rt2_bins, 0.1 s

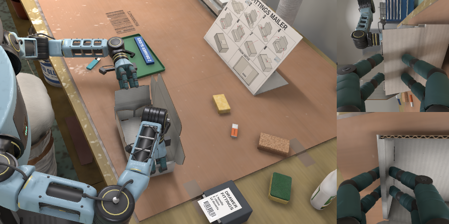R 484 -123 49, 1 -10 -99, -6 99 -10, 3, tips 19 -19 130, 19 -1 128, -19 -1 128, -19 -20 130. L 469 158 135, 6 -100 -8, 0 8 -100, 29, tips 19 22 131, 19 -23 131, -19 -22 131, -19 22 131. Base. Camera 270 -739 1061, 24 62 -75, 96 -28 8

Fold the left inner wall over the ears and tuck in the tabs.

0 128 129 127 125 129 127 255 128 128 128 128 128 128 128 128 128 128 128 128 129 124 123 128 128 128 195 128 128 128 128 128 128 128 128 128 128 128 128 128 128 128
